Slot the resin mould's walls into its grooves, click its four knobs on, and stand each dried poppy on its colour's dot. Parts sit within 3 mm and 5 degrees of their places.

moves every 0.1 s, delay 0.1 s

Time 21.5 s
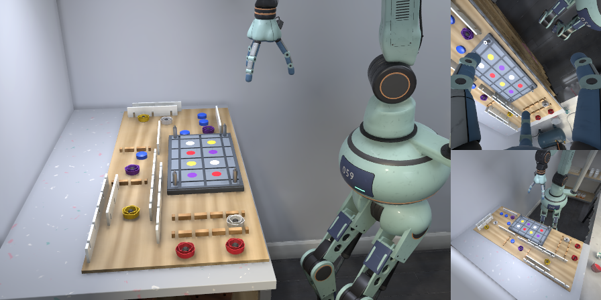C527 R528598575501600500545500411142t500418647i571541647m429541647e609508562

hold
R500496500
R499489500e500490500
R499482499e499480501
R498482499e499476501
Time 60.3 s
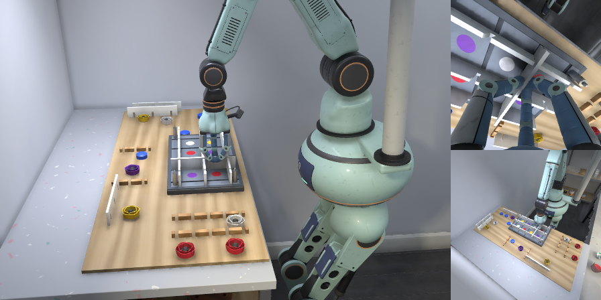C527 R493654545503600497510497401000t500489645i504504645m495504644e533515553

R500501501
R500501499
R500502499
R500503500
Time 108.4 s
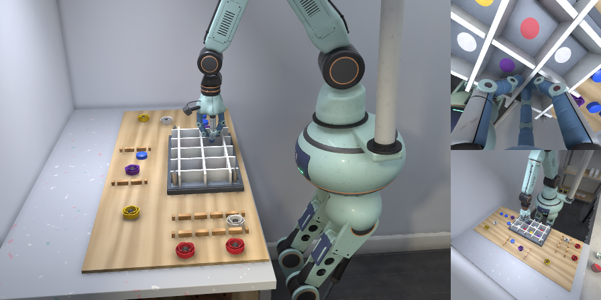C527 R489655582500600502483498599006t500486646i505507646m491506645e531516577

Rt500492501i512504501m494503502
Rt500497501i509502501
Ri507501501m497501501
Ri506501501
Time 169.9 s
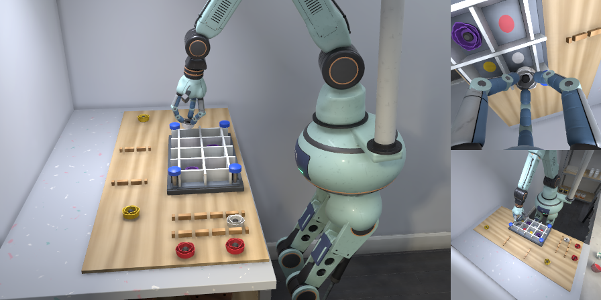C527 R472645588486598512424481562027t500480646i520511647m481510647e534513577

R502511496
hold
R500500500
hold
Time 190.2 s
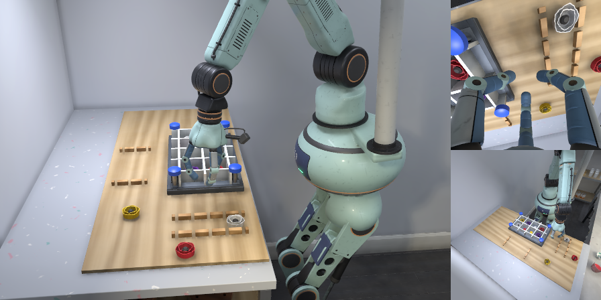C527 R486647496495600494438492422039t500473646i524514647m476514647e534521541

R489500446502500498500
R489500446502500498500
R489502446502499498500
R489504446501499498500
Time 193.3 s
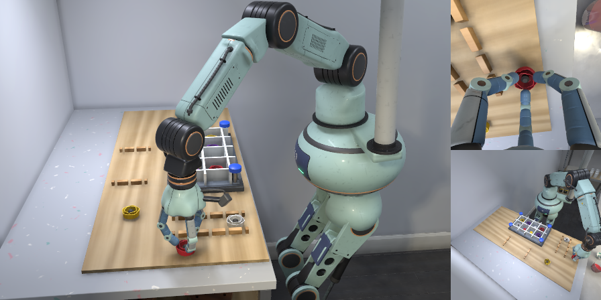C527 R478656456500600500439501421027t500479646i519510646m481510646e526549516

R499460528499501501500
R499468540499501501500
R499481548499500501500
R498491552498500501500
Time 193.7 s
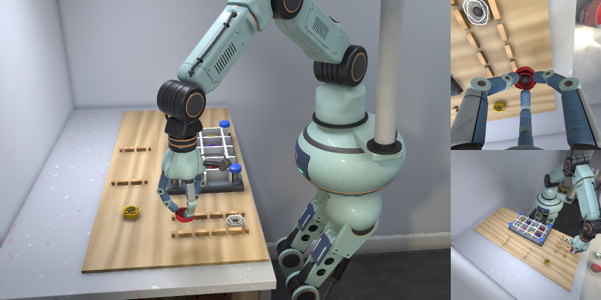C527 R477641473499600498438497421027t500479646i519510646m481510646e529533528

R498497554498500501500
R498500555499501501500
R498500555499501502500
R499500554499500502500
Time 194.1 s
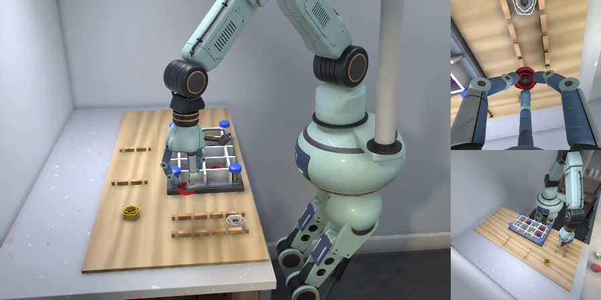C527 R476640494497600495438494422027t500479646i519510646m481510646e532522542

R499500555499500501500
R498500555498501501500
R498500555498501502500
R498500554
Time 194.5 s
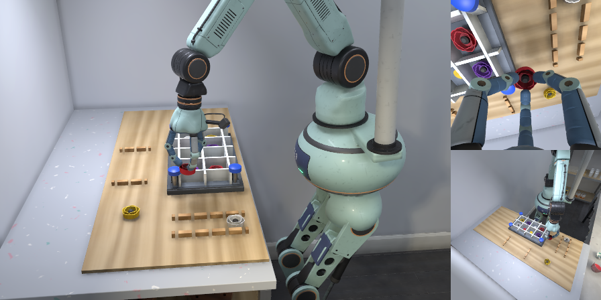C527 R476640518494599491437489423027t500479646i519510646m481510646e534516555

R499499555499500501500
R499500554499500501500
R498500555499501502500
R498501555499501502500
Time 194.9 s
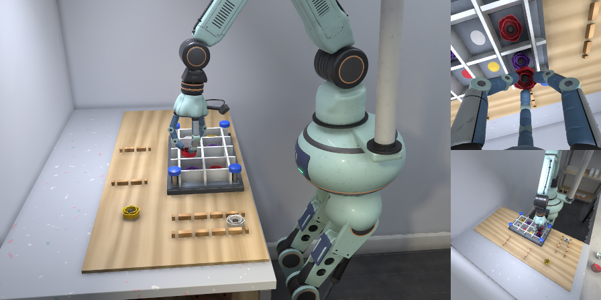C527 R475640541492599489437486423027t500479646i519510646m481510646e537512566

R499502555498500502500
R499505553
R498508548499501501500
R499513532
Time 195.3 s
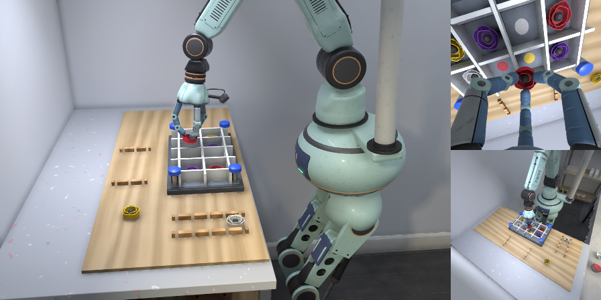C527 R474642567489598485437481425027t500479646i519510646m481510646e536512575

R500516516
R500512506
hold
hold
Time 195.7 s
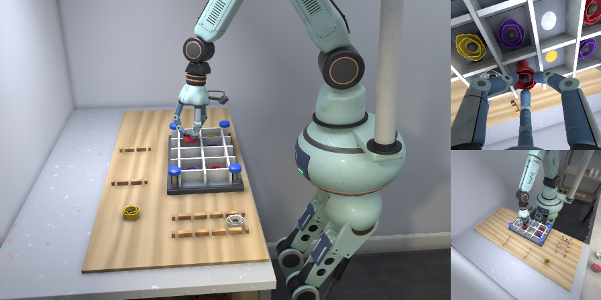C527 R474647572489598485437482425027t500479646i519510646m481510646e533514577

hold
hold
R499508499500500501500
R499517499
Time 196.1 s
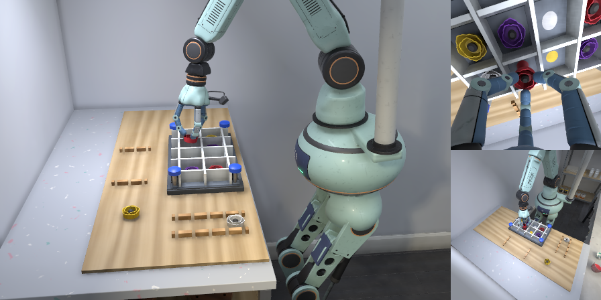C527 R474648571488598485437481425027t500479646i519510646m481510646e532515577

R499518499
R499513499
R500508500
R500505500
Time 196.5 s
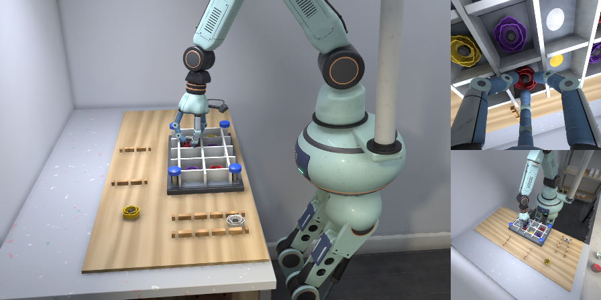C527 R474654571488598485437481425027t500479646i519510646m481510646e527518577

R500502500
hold
hold
Rt500502499m505498498
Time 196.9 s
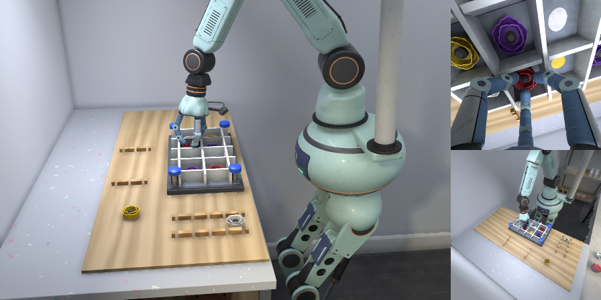C527 R474654571488598485437481425027t500479646i519510646m481510646e527518577

Rt500500499i498500499m502500499
Rt500498500i501501500m499501500
Rt500497500i502502500m498502500
hold
Rt500499501
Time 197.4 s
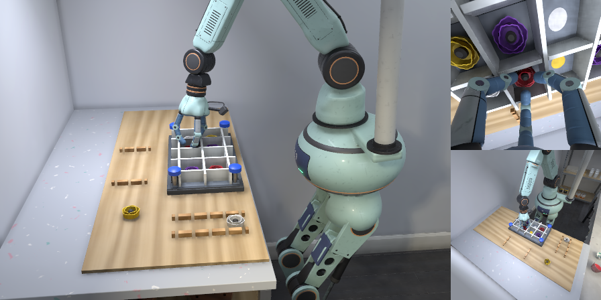C527 R474654571488598485437481425031t500476646i520511646m479512646e527518577

Ri501501501
Ri501501501
hold
R499495498500499500500t500498500i503503501m499501501
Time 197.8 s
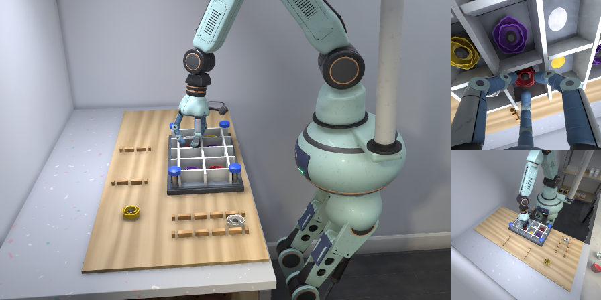C527 R474654571488598485437481425032t500476647i520511646m479512646e527518577

R498484494i504503501
R494476485501497500500i502501500m499501500
R488476471503494499500
R482482460503492499500
